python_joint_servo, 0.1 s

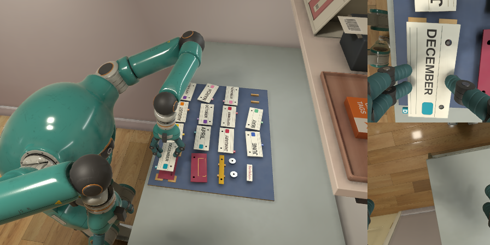R joints 46 134 9 106 137 -99 -59, 371 -345 1073, 0 0 -100, 0 100 0, 126, tips 0 -75 146, 12 74 147, -12 74 147. L joints 137 58 -83 126 -69 82 103, 364 58 897, -1 0 -100, 99 12 -1, 38, tips 0 28 145, 12 -28 147, -12 -27 147. Torso joints 337. Base. Camera 615 -611 1754, -19 68 -70, 96 27 0
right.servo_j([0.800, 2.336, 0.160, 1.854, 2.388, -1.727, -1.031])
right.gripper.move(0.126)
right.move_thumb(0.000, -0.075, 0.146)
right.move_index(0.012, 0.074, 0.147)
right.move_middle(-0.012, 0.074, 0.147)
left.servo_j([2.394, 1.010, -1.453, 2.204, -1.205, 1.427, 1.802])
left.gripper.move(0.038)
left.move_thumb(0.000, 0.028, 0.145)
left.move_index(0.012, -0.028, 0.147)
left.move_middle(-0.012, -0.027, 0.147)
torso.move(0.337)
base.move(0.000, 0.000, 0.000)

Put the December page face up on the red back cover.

left.servo_j([2.385, 1.008, -1.458, 2.209, -1.219, 1.420, 1.806])
left.gripper.move(0.023)
left.move_thumb(0.000, 0.014, 0.142)
left.move_index(0.012, -0.017, 0.144)
left.move_middle(-0.012, -0.017, 0.144)
